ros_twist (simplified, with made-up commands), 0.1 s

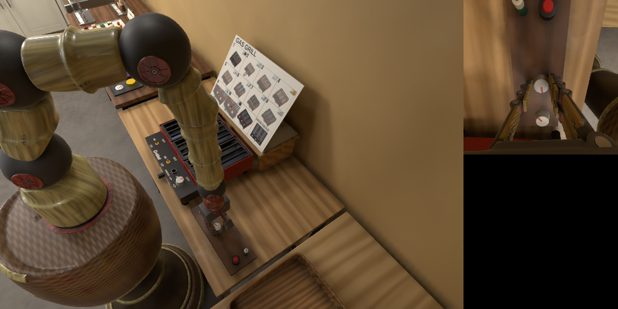R 320 -232 40, 1 -1 -100, -99 16 -1, 34. Base. Camera 79 -542 946, 45 43 -78, 69 -72 0

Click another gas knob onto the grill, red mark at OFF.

twist: {linear: {x: -0.003, y: 0.001, z: 0.053}, angular: {x: 0.00, y: 0.01, z: -0.13}}
gripper: {position: 0.024}
cmd_vel: {linear: {x: 0.000, y: 0.000}, angular: {z: 0.00}}
